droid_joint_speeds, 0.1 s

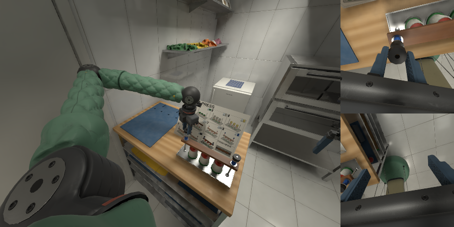R joints 93 53 -81 118 -84 98 -114, 670 -213 1200, 0 0 -100, 0 -100 0, 110. L joints 109 70 -111 136 -88 83 45, 539 309 1102, 0 0 -100, -34 -94 0, 33. Torso joints 762. Base. Head 42 34. Camera 128 61 1539, 61 55 -57, 67 -74 0

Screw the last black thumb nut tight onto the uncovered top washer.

[-0.01, 0.00, 0.00, 0.00, -0.01, -0.01, 0.00, 0.00, -0.10, 0.00, 0.02, -0.01, -0.07, -0.03, 0.00, 0.78, 0.006, 0.000, 0.000, 0.00, 0.00, 0.00]
